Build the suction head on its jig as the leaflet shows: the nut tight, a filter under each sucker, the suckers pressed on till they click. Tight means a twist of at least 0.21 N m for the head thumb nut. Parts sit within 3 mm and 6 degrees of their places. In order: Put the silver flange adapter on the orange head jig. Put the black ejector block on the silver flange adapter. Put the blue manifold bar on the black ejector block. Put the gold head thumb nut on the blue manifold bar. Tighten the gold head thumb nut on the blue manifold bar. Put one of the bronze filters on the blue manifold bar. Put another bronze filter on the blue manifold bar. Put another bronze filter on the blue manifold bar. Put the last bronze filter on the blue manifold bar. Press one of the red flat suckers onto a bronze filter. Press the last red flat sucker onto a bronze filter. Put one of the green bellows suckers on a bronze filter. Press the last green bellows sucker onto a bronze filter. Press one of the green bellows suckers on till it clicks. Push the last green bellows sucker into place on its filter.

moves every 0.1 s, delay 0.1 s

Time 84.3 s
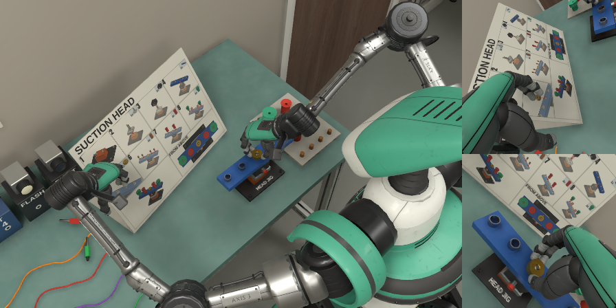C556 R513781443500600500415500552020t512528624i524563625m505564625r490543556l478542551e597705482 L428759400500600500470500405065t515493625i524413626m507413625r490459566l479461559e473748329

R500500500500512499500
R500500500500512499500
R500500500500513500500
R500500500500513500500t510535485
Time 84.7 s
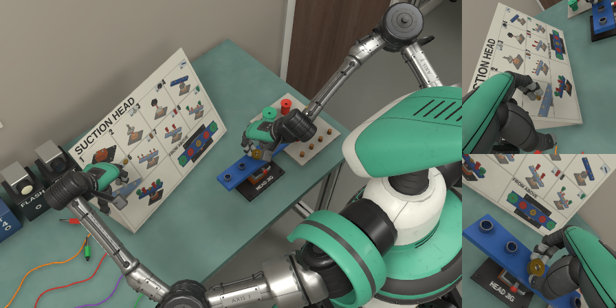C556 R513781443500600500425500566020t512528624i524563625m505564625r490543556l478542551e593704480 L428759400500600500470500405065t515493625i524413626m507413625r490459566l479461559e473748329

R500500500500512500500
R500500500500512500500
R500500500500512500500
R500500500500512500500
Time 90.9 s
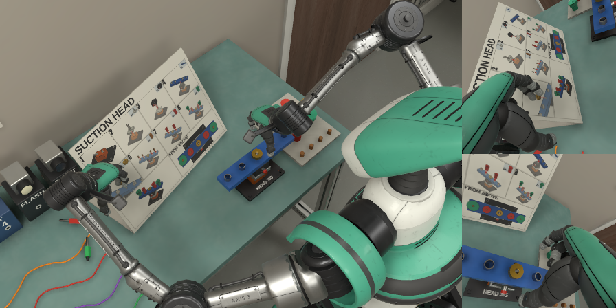C556 R517766446500600500447500585049t515502625i515589625m506544574r490540566l479539560e598701480 L428759399500600500470501405065t515493625i524413626m507413625r490459566l479461559e473748329

R528509518500471500500t500513500i500487500e558513525
R526508517500471500500t500512500i500488500e559514519
R524506516500471500500t500510500i500495500
R524505515500471500500t500499500
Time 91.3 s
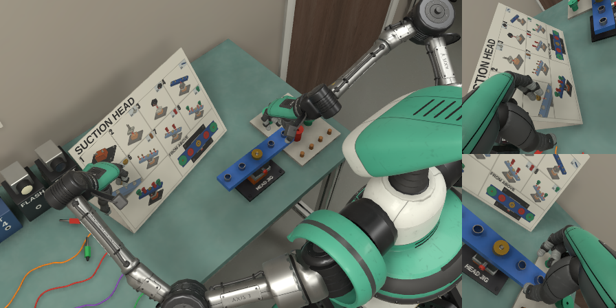C556 R528770454500600500417500555027t515517625i515574625m506543574r490540566l479539560e622707489 L428759400500600500470500405065t515493625i524413626m507413625r490459566l479461559e473748329

R524505515500470500500t500505499i501490499m500500499r500500499l500500499
R523505515500470500500t500500499i500498500m501500500r500501500l500499500
R522504515500470500500t500502500i500499500m500500501r500501500l500500501
R521503515500470500500t501513498i501489497m500500499r500500499l500500499
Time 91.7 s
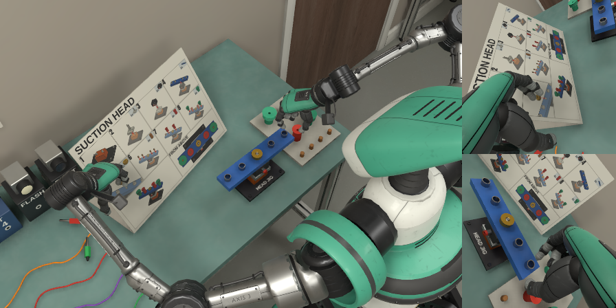C556 R538772460500600500401500515022t515520624i515570625m507543574r490540566l479539559e643717490 L428759400500600500470500405065t515493625i524413626m507413625r490459566l479461559e473748329

R521503515500470500500t500500501i500501500m499500500r500499500l500501500e531513492
R521504514500470500500t500499501e524512493
R521505514500470500500m500500501r500500501l500500501
R521507514500470499500
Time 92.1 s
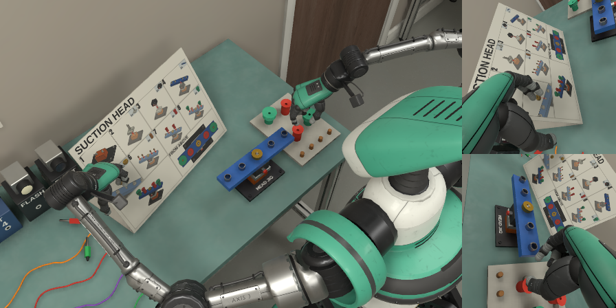C556 R547774466499600500404499472019t515522625i516570625m506543574r490540566l478539559e654724487 L428759400500600500470500405065t515493625i524413626m507413625r490459566l479461559e473748329

R521507515501470500500
R521508514501469500500
R522511514500469499500
R521513514500470499500
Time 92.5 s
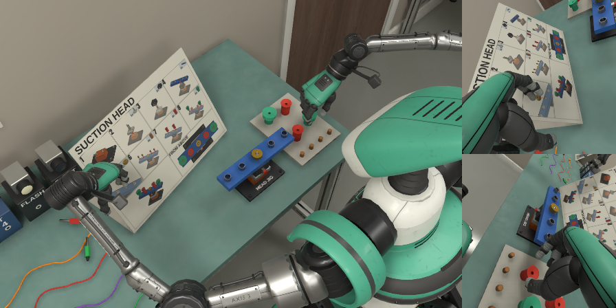C556 R556777472499600500425499434020t515522625i516571625m506543574r490540566l478539560e656727486 L428759400500600500470500405065t515493625i524413626m507413625r490459566l479461559e473748329

R520517514500470499500e492501504
R520520514501470499500
R518524512501471499500
R516527510500472499500
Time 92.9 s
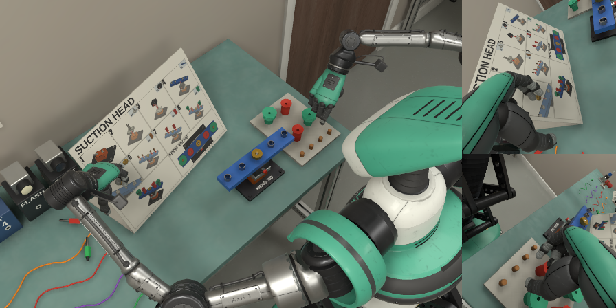C556 R565785478499600500459500409020t515522625i516571625m506543574r490540566l478539560e653729488 L428759400500600500470500405065t515493625i524413626m507413625r490459566l479461559e473748329

R510526508500477500500
R505522504501484500500
R502513501501491499500
hold
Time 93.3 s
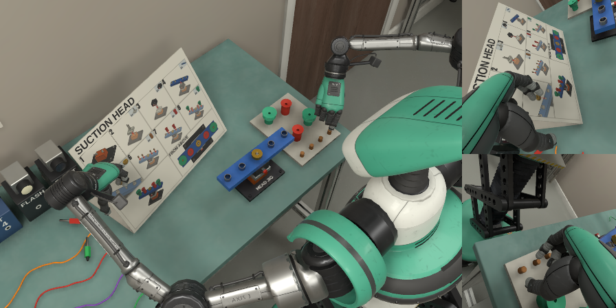C556 R569794480499600500486500401020t515522625i516571625m506543574r490540566l478539560e648731490 L428759400500600500470500405065t515493625i524413626m507413625r490459566l479461559e473748329

hold
R500499500500500500500
R500500500t500504500i500499500
R500502499t500506500i500496500
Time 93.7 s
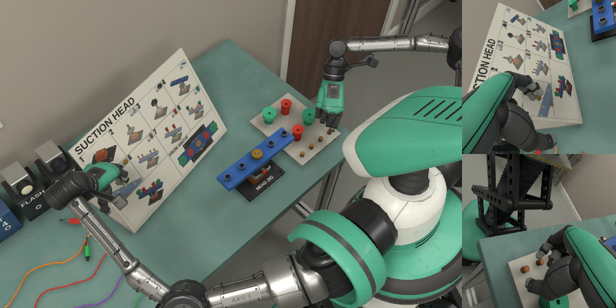C556 R569795480500600500489500401019t515523625i516571625m506543574r490540566l478539560e647731490 L428759400500600500470500405065t515493625i524413626m507413625r490459566l479461559e473748329

R500504498
R500505498i500496500
R500505499t500505498i500496499r500500499l501500499
R500505499t500500499i500498500l501500500
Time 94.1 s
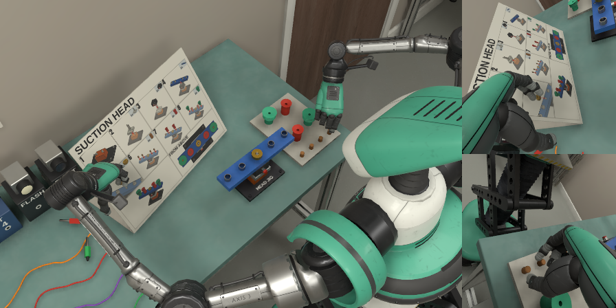C556 R569797480500600500489500401012t515528625i516567625m506543574r490540566l478539560e647731490 L428759400500600500470500405065t515493625i524413626m507413625r490459566l479461559e473748329

R501506499t500505499i500496499m500500499l500500499
R501506499t501510498i501490498m500500497r500500497l500500498e500498500
R500505499t501515496i502486496m500500497l501500497
R499505500t499494501i499504501m500500501r500500501l500500501
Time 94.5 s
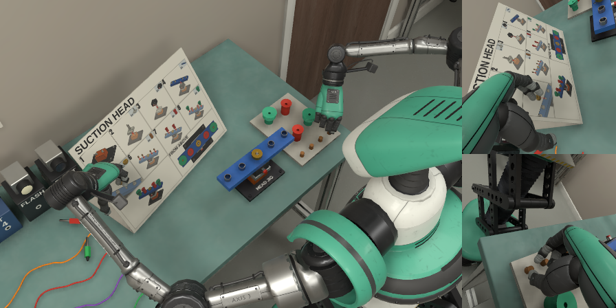C556 R569800479500600500489500401000t516536623i516559624m506543572r490540564l479539558e647732490 L428759400500600500470500405065t515493625i524413626m507413625r490459566l479461559e473748329

R500506500l500500502
R500505500
R500505500
R500506500
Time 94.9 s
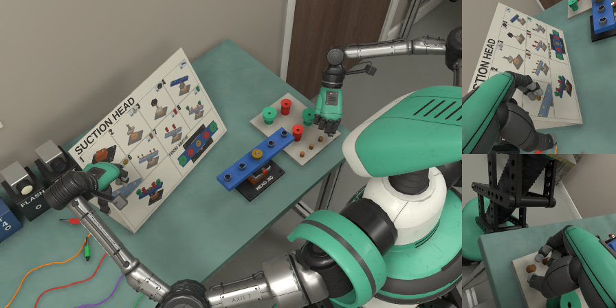C556 R569802480500600500489500401011t515528624i515565625m506543574r490540566l479539559e646732491 L428759400500600500470500405065t515493625i524413626m507413625r490459566l479461559e473748329

R500506500
R500505500
R500505500
R500500500
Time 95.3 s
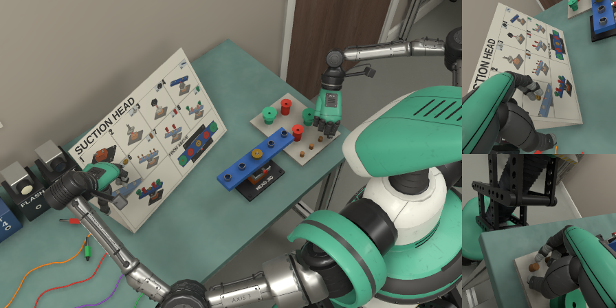C556 R569804480500600500489500401011t515528624i515565625m506543574r490540566l479539559e646733491 L428759400500600500470500405065t515493625i524413626m507413625r490459566l479461559e473748329

hold
R500500500
hold
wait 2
Rt500502500i499499500
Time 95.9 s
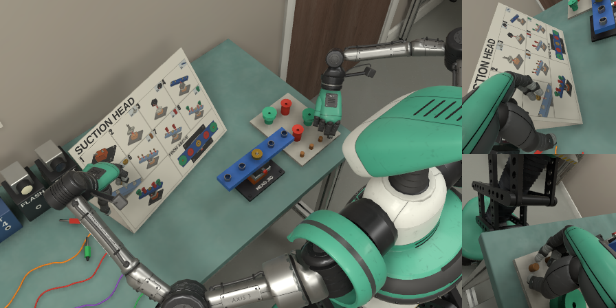C556 R569804479500600500489500401011t515528624i515565625m506543574r490540566l479539559e646733491 L428759400500600500470500405065t515493625i524413626m507413625r490459566l479461559e473748329

R501499499500501500500t500505500i500497500
Ri500496500
R500499500t500504500i500496500
Rt500503500i500496500
Rt500503500i500496500
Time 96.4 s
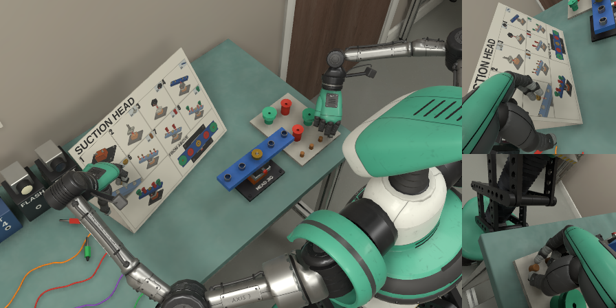C556 R569804479500600500488500401004t515533624i515561625m506543574r490540566l479539559e646733491 L428759400500600500470500405065t515493625i524413626m507413625r490459566l479461559e473748329

Rt500504500i500496500
Rt500501500i500499500
Rt501504498i501495498m500500499r500500499l500500499
Rt501509497i502491497m500500497r500500497l500500497
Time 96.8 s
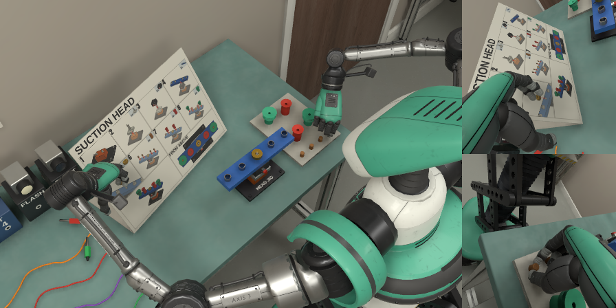C556 R569804479500600500488500401002t515534625i516559626m506543574r490540566l479539559e646733491 L428759400500600500470500405065t515493625i524413626m507413625r490459566l479461559e473748329

Rt501511496i502490496l501500497
Rm500500497r500500497
Rm500500497r500500497l501501498
Rt501510497i501490497m500500497l501501498
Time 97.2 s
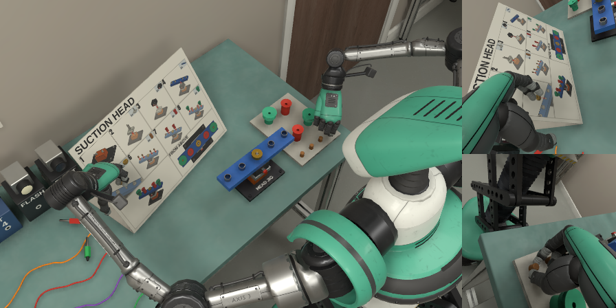C556 R569804479500600500488500401000t515536624i516558625m506543570r490540562l479539556e646733491 L428759400500600500470500405065t515493625i524413626m507413625r490459566l479461559e473748329

R500498499m500500497r500500497l500500498
R498491495m500500497l500500498
R495481489500501500500m500500497r500501497l500500498
R489473477500503500500
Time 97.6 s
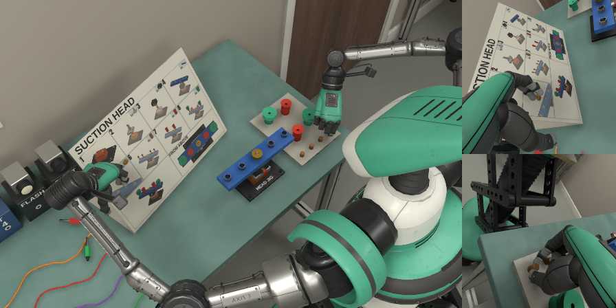C556 R568801478500600500488500401000t515535624i516558625m506544566r490540559l479540553e647732490 L428759400500600500470500405065t515493625i524413626m507413625r490459566l479461559e473748329

R483469466500506500500m500501497l500501498
R477468459500507500500e491488502
R473470457499508500500t502510497r499501499e483487504
R467474457499509501500e475487505
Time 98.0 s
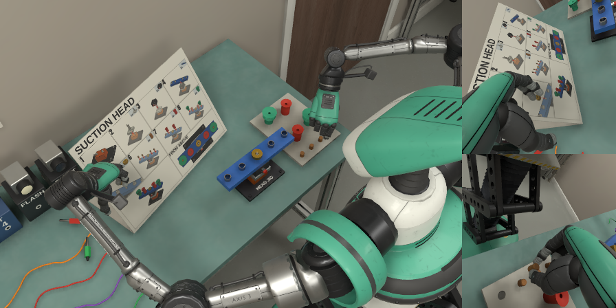C556 R560788464500600500480500402001t515535624i516558625m506545563r490541557l478541551e642727491 L428759400500600500470500405065t515493625i524413626m507413625r490459566l479461559e474747329

R463480458499510500500e467488505
R457483460499510501500r500502499l500501500e461487504
R454489461499510501500e455489502
R452493463499510501500e452491499
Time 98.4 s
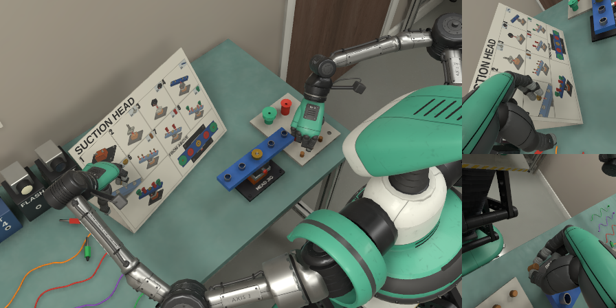C556 R546781448500600500468500405001t515535624i516558625m506545563r490542556l478541551e631723493 L428759400500600500470500405065t515493625i524413626m507413625r490459566l479461559e473748329

R449493466499510501500e449487494
R448495469499511501500e449487490
R446493472500510501500e449489486
R445490478500509502500e452492483
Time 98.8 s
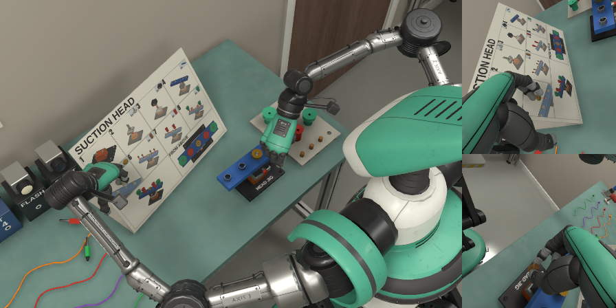C556 R522778432500600499453499412001t515535624i516558625m506545563r490543556l478542551e604717489 L428759400500600500470500405065t515493625i524413626m507413625r490459566l479461559e473748329

R445487484499508502500e457493481
R451488489499507501500
R459492493500506501500
R468498497500504501500
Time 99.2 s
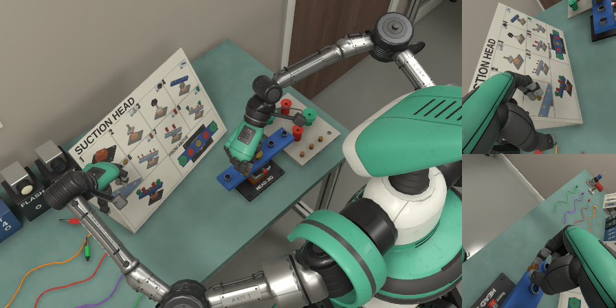C556 R501773425500600498444499417001t515535624i516558625m506545563r490543556l478542551e587715481 L428759400500600500470500405065t515493625i524413626m507413625r490459566l479461559e473748329

R477503499500503501500
R488503500
hold
hold
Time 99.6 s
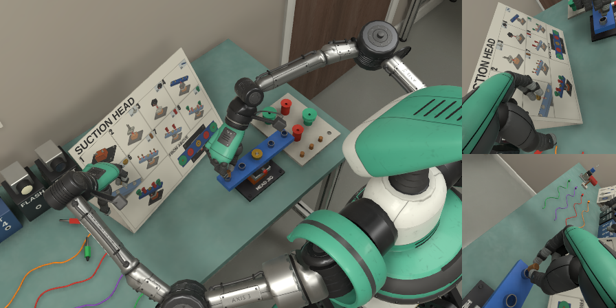C556 R493774425499600499441498419001t515535624i516558625m506545563r490543556l478542551e583716478 L428759400500600500470500405065t515493625i524413626m507413625r490459566l479461559e473748329

R501500500500500501500
hold
hold
R500500501
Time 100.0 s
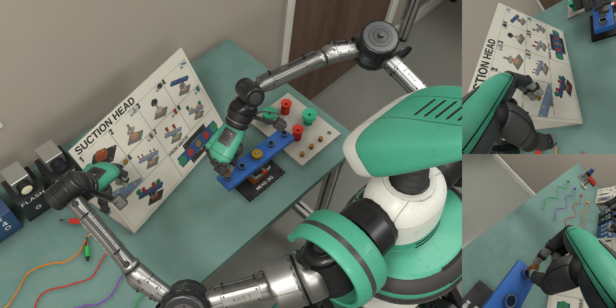C556 R493774425498600499441498419001t515535624i516558625m506545563r490543556l478542551e583717478 L428759400500600500470500405065t515493625i524413626m507413625r490459566l479461559e473748329

R500501502
R500503503499500501500
R500504503
R500504503499500500500
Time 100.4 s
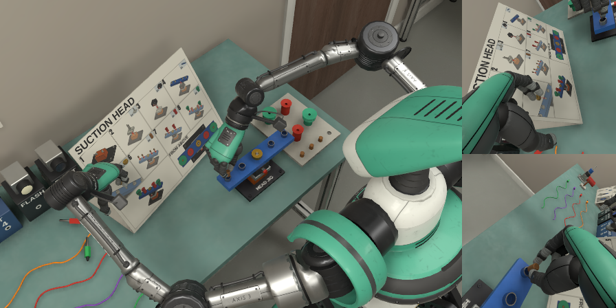C556 R493775426497600498441497419001t515535624i516558625m506545563r490543556l478542551e583718479 L428759400500600500470500405065t515493625i524413626m507413625r490459566l479461559e473748329

R499505502499500500500
R500505501
R500505500
R500505500
